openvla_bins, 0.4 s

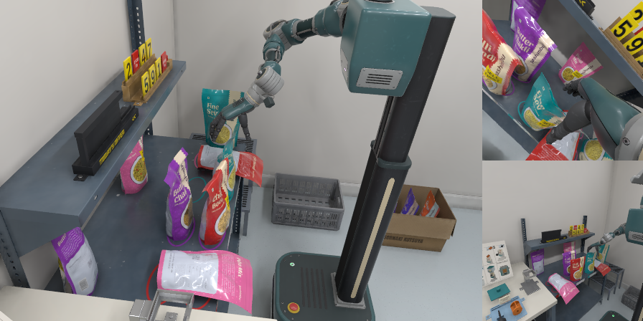R -32 -76 1252, -10 84 54, -98 -1 -18, 96, tips 15 -11 123, 21 105 124, 4 105 125, -13 106 122, -27 102 104. Base. Camera 850, 5 -83 -55

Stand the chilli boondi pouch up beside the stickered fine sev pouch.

131 92 149 127 135 142 255 128 128 128 128 128 128 128 128 128 128 128 128 128 128 128 128 128 128
